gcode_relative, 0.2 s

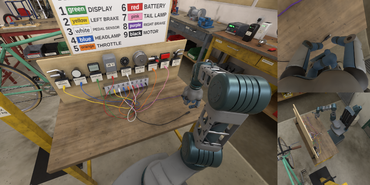R 300 -383 103, 1 -10 -100, -100 -9 0, 12, tips 0 -16 158, 45 0 157, 0 16 158, 23 0 98. Base. Head -27 43. Camera 13 125 671, 64 -33 -69, -46 -89 0

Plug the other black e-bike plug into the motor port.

G91 G1 X-3.7 Y-1.0 Z-29.1 A1.3 B0.3 C-3.0 S12.4
